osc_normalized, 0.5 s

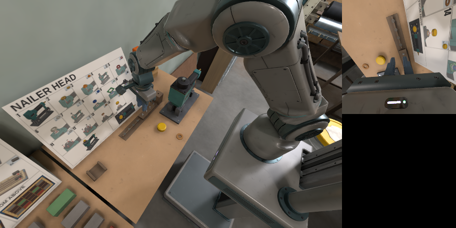R 532 130 120, -1 0 -100, 99 -16 -1, 22. Base. Camera 253 453 650, 24 -56 -79, -81 -57 16

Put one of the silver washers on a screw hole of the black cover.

[0.050, 0.094, -0.408, 0.001, -0.002, 0.302, 0.61, 0.000, 0.000, 0.000]
